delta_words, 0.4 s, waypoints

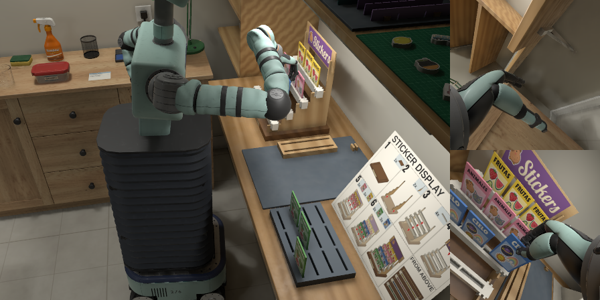R 214 765 1379, 7 100 2, 97 -8 24, 0, tips 13 35 104, 18 48 106, 4 47 106. L -194 1115 1719, 45 82 35, -64 57 -51, 81, tips 13 10 103, 18 -89 104, 3 -90 105. Base. Camera 1844, 0 62 79, 100 1 0

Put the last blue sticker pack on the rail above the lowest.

R left 2 down 16 away 11 tipaway 0 close 1t499505498i500498499m500497499 L near 1 tipaway 0 B500500500
